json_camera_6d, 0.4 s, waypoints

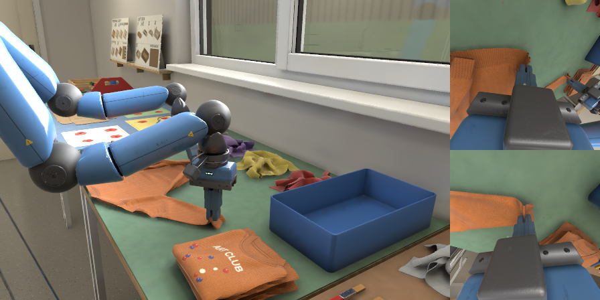R -27 145 820, -1 95 31, 95 10 -28, 4. L -89 37 1102, 31 94 -11, 45 -25 -86, 2. Base. Camera 1209, 0 -95 -32
{"right": {"position": [-0.027, 0.145, 0.820], "rotation": [0.299, -0.295, 0.907, 0.954, 0.100, -0.282], "gripper": 0.004}, "left": {"position": [-0.089, 0.037, 1.102], "rotation": [0.837, -0.213, 0.503, 0.452, -0.248, -0.857], "gripper": 0.002}, "base": [0.000, 0.000, 0.000]}

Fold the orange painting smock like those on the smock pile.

{"right": {"position": [-0.027, 0.145, 0.820], "rotation": [0.300, -0.295, 0.907, 0.954, 0.100, -0.283], "gripper": 0.001}, "left": {"position": [-0.089, 0.048, 1.106], "rotation": [0.841, -0.192, 0.506, 0.430, -0.332, -0.840], "gripper": 0.003}, "base": [0.000, 0.000, 0.000]}
